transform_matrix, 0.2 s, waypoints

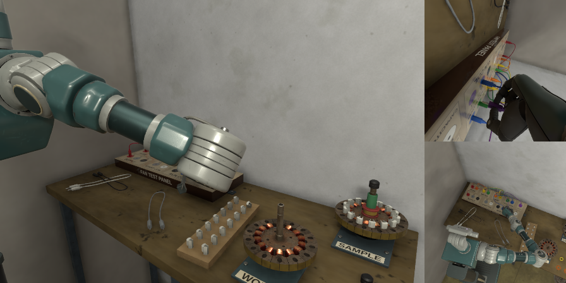R 532 -180 87, 89 -5 -46, 6 100 1, 2, tips 18 34 106, 18 57 108, 7 46 62, -10 43 56, -22 42 51. Base. Camera -244 -690 439, 84 47 -28, 48 -88 -3
matrix: -0.455 0.059 0.888 0.532 0.037 0.998 -0.047 -0.180 -0.890 0.012 -0.457 0.087; gripper: 0.002; thumb: 0.018 0.034 0.106; index: 0.018 0.057 0.108; middle: 0.007 0.046 0.062; ring: -0.010 0.043 0.056; little: -0.022 0.042 0.051
base: 0.000 0.000 0.000

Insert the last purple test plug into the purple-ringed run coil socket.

matrix: -0.460 0.059 0.886 0.532 0.044 0.998 -0.044 -0.180 -0.887 0.019 -0.461 0.074; gripper: 0.000; thumb: 0.019 0.040 0.104; index: 0.019 0.052 0.106
